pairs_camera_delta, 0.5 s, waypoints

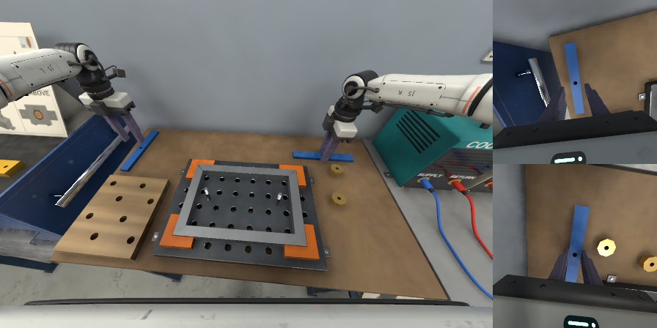R 289 -35 617, 0 64 77, -9 76 -64, 30. L -418 -95 604, 0 65 76, 99 12 -10, 50. Base. Head 0 50. Camera 1316, 0 -64 -77

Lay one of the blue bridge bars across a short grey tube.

R: position x=-11 y=-39 z=-62 rotation rx=+0.0 ry=-2.6 rz=-3.0 grip=-30 | L: position x=+0 y=+0 z=+1 rotation rx=+0.4 ry=-0.3 rz=+0.1 | base forward=+0 left=+0 turn_left=+0.0
